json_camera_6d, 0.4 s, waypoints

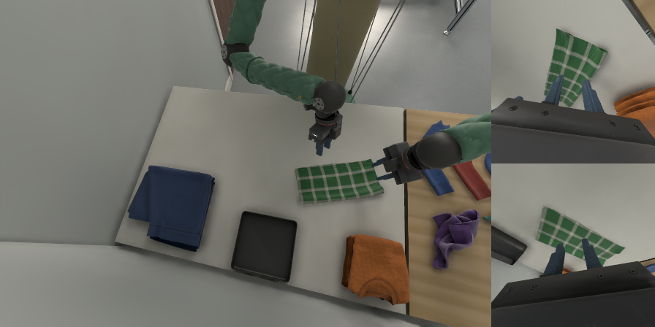R 269 -52 804, 17 64 75, 72 -60 34, 34. L 432 25 754, -14 26 95, 23 95 -23, 36. Base. Camera 881, -13 -35 -93
{"right": {"position": [0.269, -0.052, 0.804], "rotation": [-0.669, -0.481, 0.566, 0.722, -0.601, 0.343], "gripper": 0.034}, "left": {"position": [0.432, 0.025, 0.754], "rotation": [0.962, -0.189, 0.196, 0.232, 0.946, -0.228], "gripper": 0.036}, "base": [0.000, 0.000, 0.000]}

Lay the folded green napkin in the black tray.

{"right": {"position": [0.295, -0.034, 0.808], "rotation": [-0.523, -0.610, 0.596, 0.837, -0.499, 0.225], "gripper": 0.034}, "left": {"position": [0.385, 0.051, 0.764], "rotation": [0.964, 0.261, 0.046, -0.246, 0.945, -0.215], "gripper": 0.036}, "base": [0.000, 0.000, 0.000]}
